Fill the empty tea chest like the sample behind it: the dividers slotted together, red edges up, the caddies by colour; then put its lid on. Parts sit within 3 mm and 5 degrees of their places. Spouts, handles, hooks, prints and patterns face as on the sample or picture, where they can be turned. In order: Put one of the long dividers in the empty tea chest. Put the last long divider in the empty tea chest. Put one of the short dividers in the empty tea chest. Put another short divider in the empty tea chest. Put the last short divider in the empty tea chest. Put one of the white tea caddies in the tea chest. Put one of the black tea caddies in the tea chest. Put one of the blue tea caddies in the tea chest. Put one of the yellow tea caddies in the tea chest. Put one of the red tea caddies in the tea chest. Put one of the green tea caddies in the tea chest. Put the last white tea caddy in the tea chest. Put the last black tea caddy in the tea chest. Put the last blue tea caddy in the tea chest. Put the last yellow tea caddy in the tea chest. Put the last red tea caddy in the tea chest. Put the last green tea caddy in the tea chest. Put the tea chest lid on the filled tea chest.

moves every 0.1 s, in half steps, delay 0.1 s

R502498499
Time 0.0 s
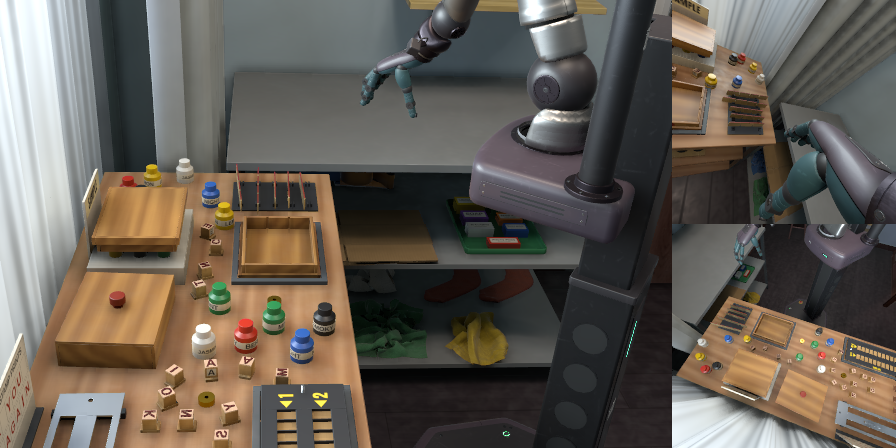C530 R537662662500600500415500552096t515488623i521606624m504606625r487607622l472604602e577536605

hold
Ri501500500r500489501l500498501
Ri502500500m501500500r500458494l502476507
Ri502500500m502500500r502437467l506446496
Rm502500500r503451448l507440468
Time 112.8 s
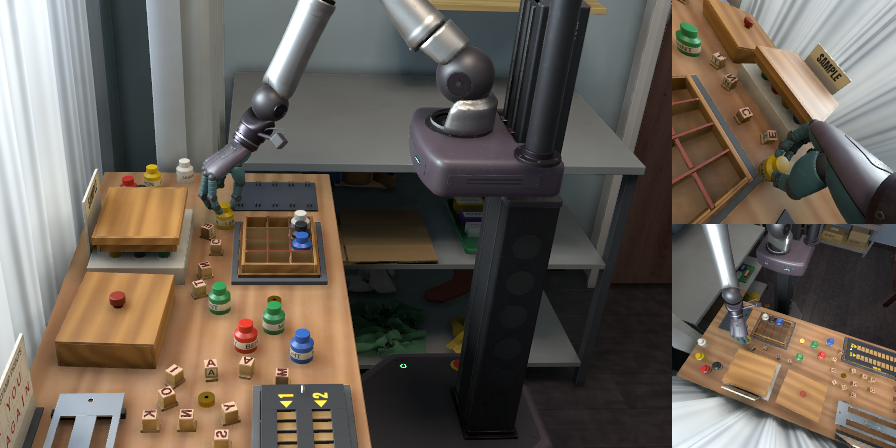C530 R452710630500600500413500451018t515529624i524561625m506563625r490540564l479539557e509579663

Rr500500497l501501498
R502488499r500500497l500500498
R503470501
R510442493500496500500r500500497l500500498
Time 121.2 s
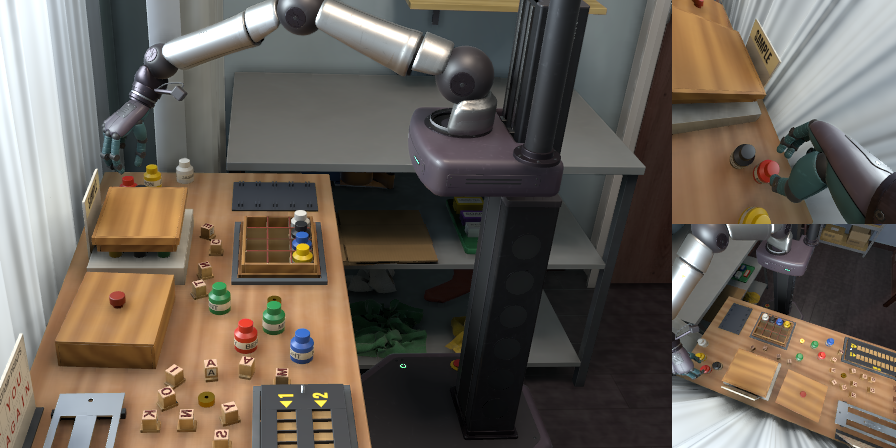C530 R395703656501600499429500429032t515523624i524570626m506570626r490540566l479539559e489613657

hold
hold
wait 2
R503506501
R501512502503502501500
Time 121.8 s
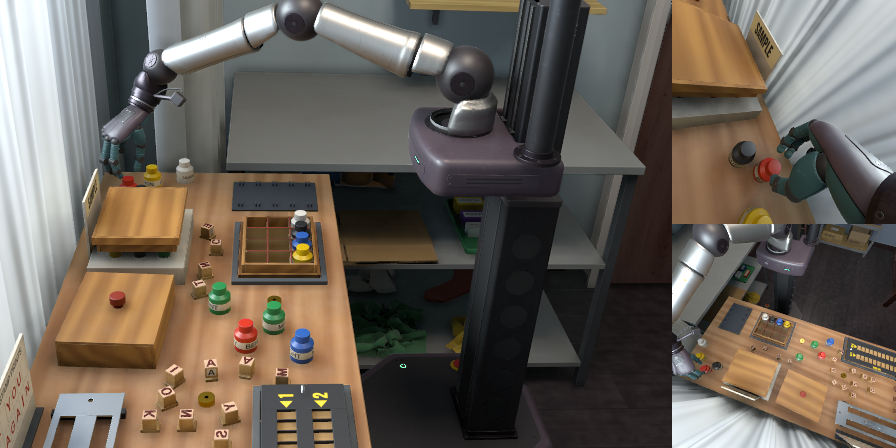C530 R395704656500600499429500429032t515523624i524570626m506570626r490540566l479539559e489614658

R501522502
R501528502
R502528499500500500500
R502522499
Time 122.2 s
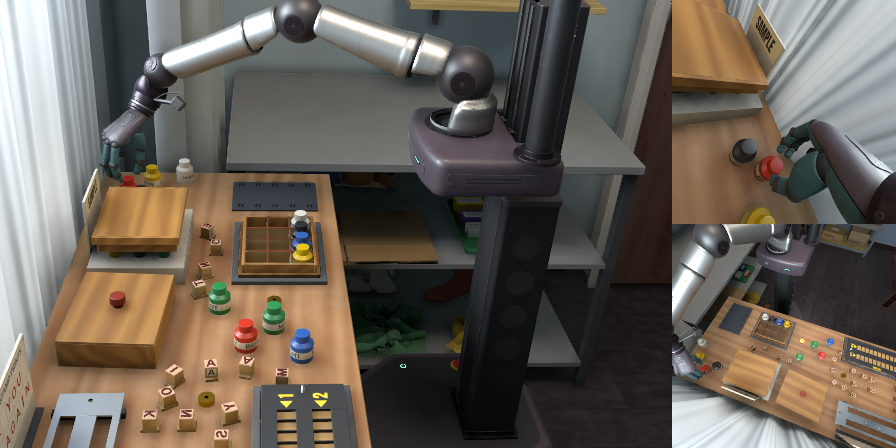C530 R395708656500600500429500430032t515523624i524570626m506570626r490540566l479539559e489617658

R502514499
hold
hold
hold
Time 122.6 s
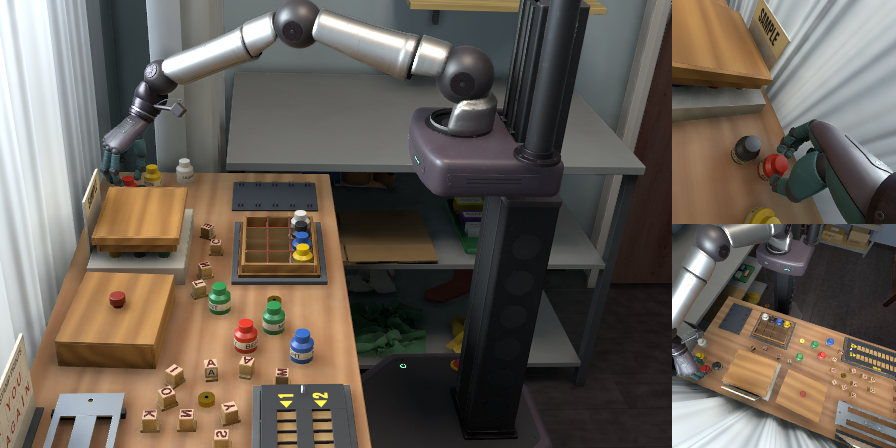C530 R395710656500600500429500430032t515523624i524570626m506570626r490540566l479539559e488618658

hold
Rt500505500i500494500m500494500
hold
Ri500494500m500494500
Rt500504500i500494500m500494500
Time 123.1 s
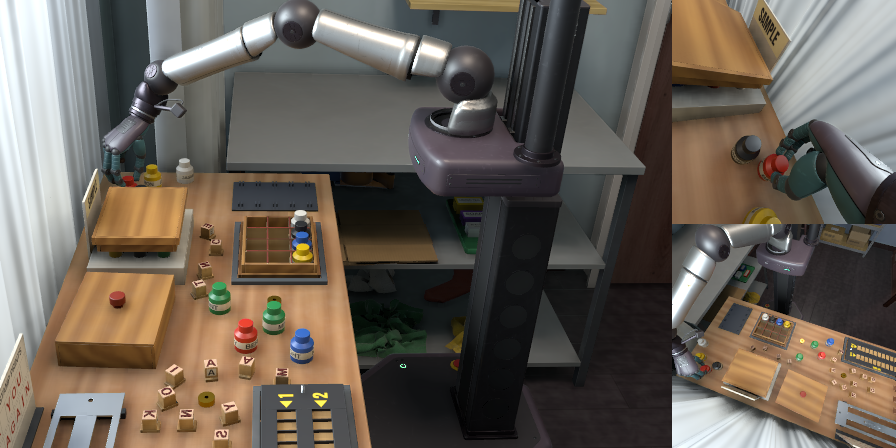C530 R395710656500600500429500430022t515527624i524565626m506564626r490540566l479539559e488618658

Rt500504500i500494500m500494500
Rt500501499i500498499m500499499
Rt501508498i499497498m500497498r500500499l500500499
Rt501515496i499494498m500495497r500500497l500500497
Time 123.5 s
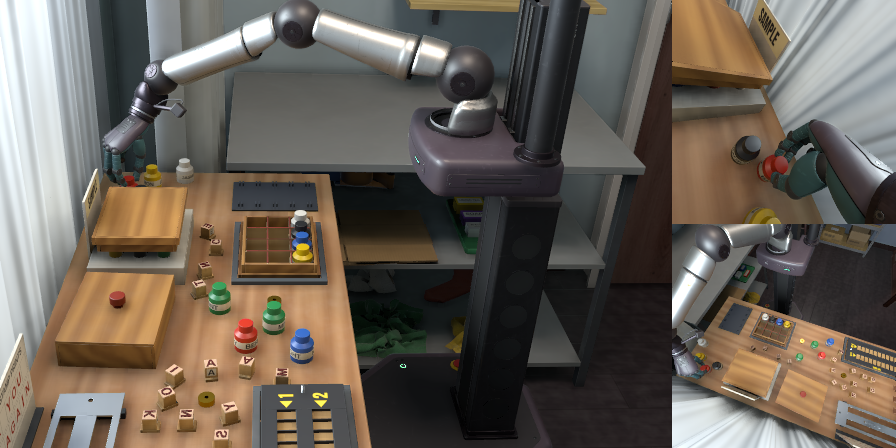C530 R395710656500600500429500430020t515527624i524562625m506562625r490540566l479539559e488618658

Rt502518495i499492498m500492497
Rt501517495i499491497r500500497l501500497
Rt501517495i498490497m499491497r500500497
Rl501501498
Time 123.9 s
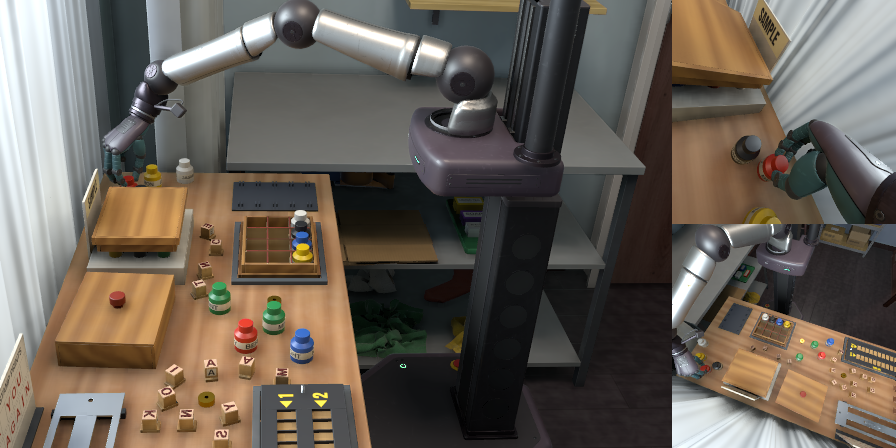C530 R395710656500600500429500430018t515529624i524562625m506562625r490540562l479539556e488618658

R503488501t502517495r500500497l500501498
R503472501
R510444497500506500500r500501497l500500498
R524414490500516500500
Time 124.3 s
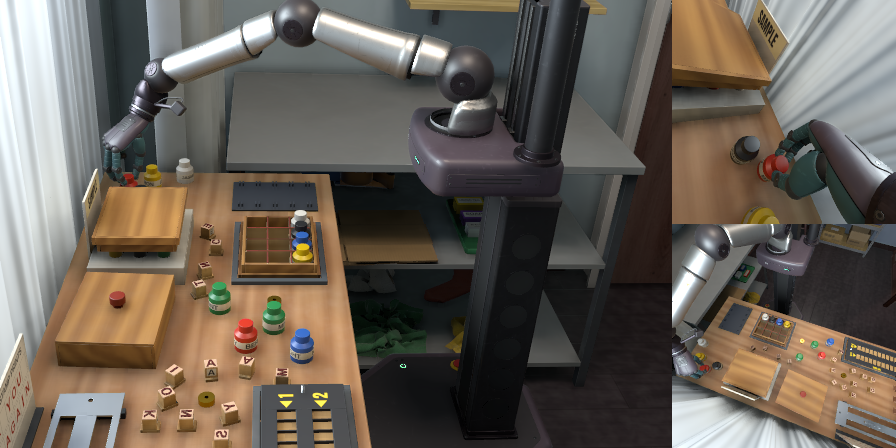C530 R395707656500600500428500430017t515529624i524562626m505561626r490540559l479540553e489616657

R548402480500530500500r500501498l500501498e542362474
R576406469500540500500
R600428459500548500500
R617452452500550500500r500501499l500501499
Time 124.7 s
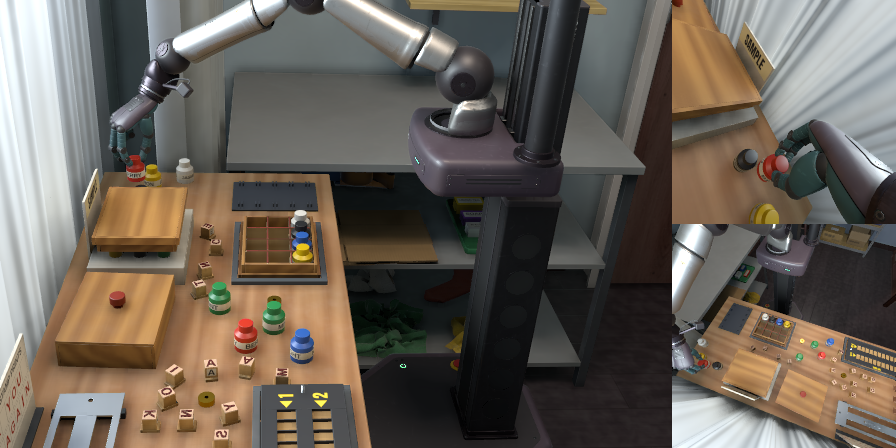C530 R403693653499600500417499444017t515529624i524562626m505561626r490541557l478541552e497593653

R625472451500552500500
R631488450499552498500e579394472
R633494451499552498500r499501499e578410488
R635500450499552498500e575424512
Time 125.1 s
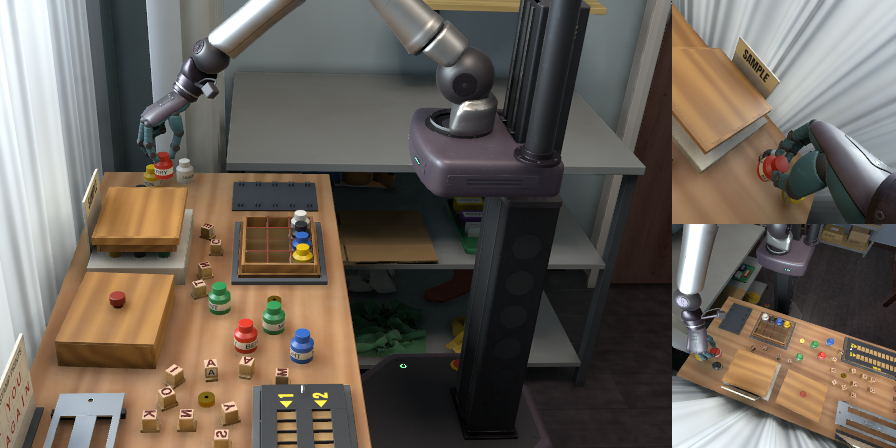C530 R422690645499600499405499469017t515529624i524562626m505561626r490542556l478542551e509575649

R635502450501552497500e572442548
R636502452501552497500e566458569
R635502450501552497500e557470559
R631498450502552499500
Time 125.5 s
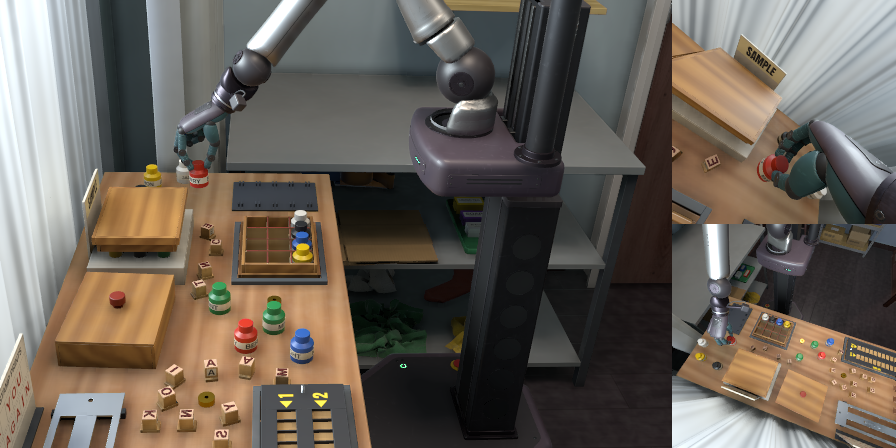C530 R442690638500600500400500497017t515529624i524562626m505561626r490543555l478542551e520567658

R630498448502552499500
R630498448502552499500
R631500450500552500500
R629500450500552500500
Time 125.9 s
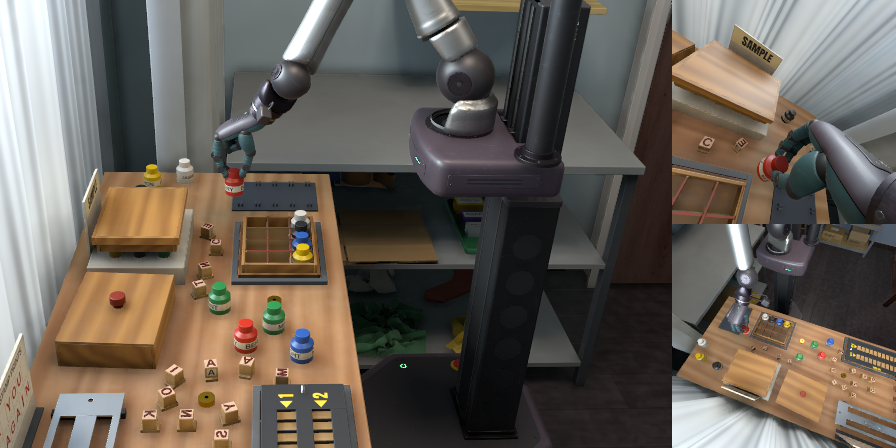C530 R462690629500600500403500524017t515529624i524562626m505561626r490543555l478542551e525563655

R620512455500548500500
R605532460500544500500
R579548471499534498500
R549552482499522498500
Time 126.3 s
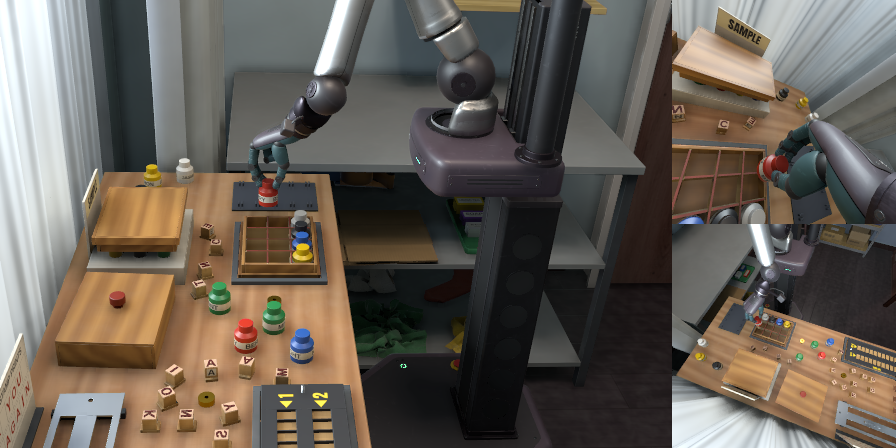C530 R478693623499600500412499547017t515529624i524562626m505561626r490543555l478542551e523564649

R525540492
R512524498
hold
hold
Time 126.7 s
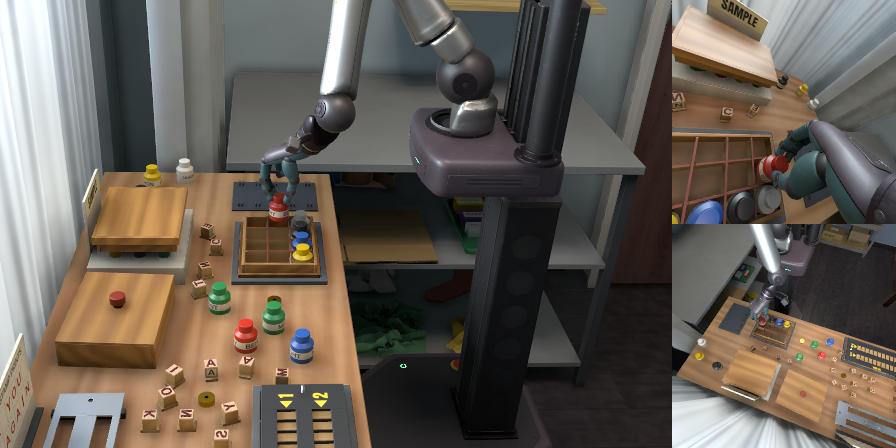C530 R481699622500600500414500551017t515529624i524562626m505561626r490543555l478542551e517568647

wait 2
R499504503504496501500
R499510503509492501500
R499516503509490501500
R500520500
